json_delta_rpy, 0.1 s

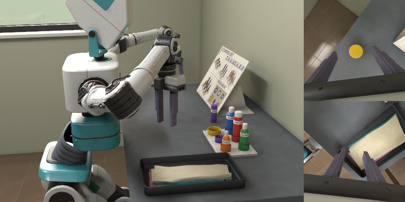R 292 -288 182, 0 0 -100, 64 -77 0, 48. L 496 695 107, 22 22 -95, 71 -71 0, 97. Base. Camera 105 -1471 654, 11 94 -32, 99 -12 -2

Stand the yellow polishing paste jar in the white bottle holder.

{}
